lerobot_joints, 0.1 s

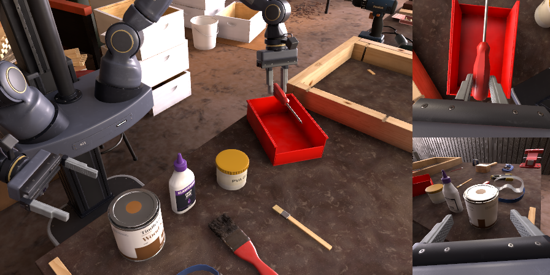R joints 42 25 11 138 116 50 -4, 445 -218 132, 82 48 -31, 50 -87 0, 110. L joints 45 29 26 84 -19 53 -51, 517 416 130, 26 -17 -95, -56 -83 0, 31. Torso joints 504. Camera 973 -369 663, -54 56 -63, 73 69 -2
{"right_j1.pos": 42.2, "right_j2.pos": 24.7, "right_j3.pos": 11.0, "right_j4.pos": 137.6, "right_j5.pos": 115.7, "right_j6.pos": 49.8, "right_j7.pos": -3.7, "right_grip.pos": 100, "left_j1.pos": 44.7, "left_j2.pos": 29.1, "left_j3.pos": 26.3, "left_j4.pos": 84.0, "left_j5.pos": -19.1, "left_j6.pos": 52.8, "left_j7.pos": -50.5, "left_grip.pos": 28, "t1.pos": 503.8}

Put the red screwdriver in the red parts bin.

{"right_j1.pos": 42.2, "right_j2.pos": 24.7, "right_j3.pos": 11.0, "right_j4.pos": 137.6, "right_j5.pos": 115.7, "right_j6.pos": 49.8, "right_j7.pos": -3.7, "right_grip.pos": 100, "left_j1.pos": 44.8, "left_j2.pos": 29.8, "left_j3.pos": 25.9, "left_j4.pos": 84.6, "left_j5.pos": -19.3, "left_j6.pos": 51.5, "left_j7.pos": -50.4, "left_grip.pos": 0, "t1.pos": 503.8}
